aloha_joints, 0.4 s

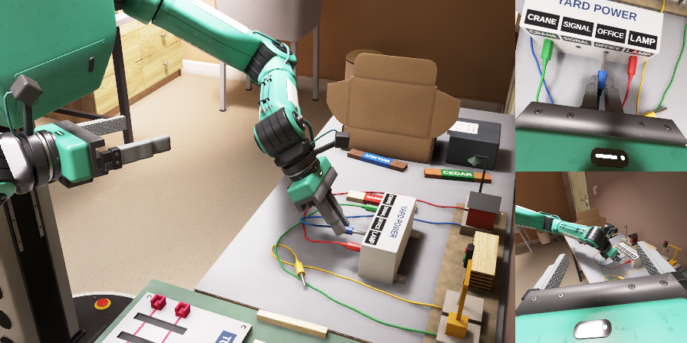R joints -3 52 3 136 -72 41 -47, 447 -188 317, 41 91 -7, 91 -41 10, 110. L joints 54 28 -75 98 25 -80 -109, 660 97 50, 59 4 -81, 5 -100 -2, 12. Torso joints 666. Camera 897 -744 645, -38 79 -49, 90 43 -1
[0.950, 0.486, -1.303, 1.718, 0.433, -1.391, -1.904, 0.11, -0.047, 0.905, 0.052, 2.372, -1.260, 0.710, -0.821, 1.00, 0.666]

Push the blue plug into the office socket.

[0.965, 0.472, -1.299, 1.665, 0.440, -1.359, -1.930, 0.00, -0.046, 0.905, 0.051, 2.371, -1.260, 0.710, -0.821, 1.00, 0.666]
